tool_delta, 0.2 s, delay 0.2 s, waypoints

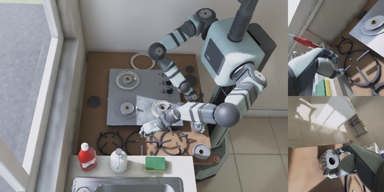R 390 1403 810, 1 100 -1, 53 -1 -85, 66, tips 13 3 105, 20 82 106, 5 80 105, -8 34 50. L 104 1268 676, 1 100 0, 99 -1 11, 26, tips 12 -20 105, 20 -58 105, 5 -59 105, -8 -34 55. Base. Camera 1429, 5 81 58, 100 -6 0

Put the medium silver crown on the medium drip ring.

R497487440500500500485t501522499i500493501m500487499r500501497 L500500499500500500499t500500500i500499500m500500500r500500499 B500500500
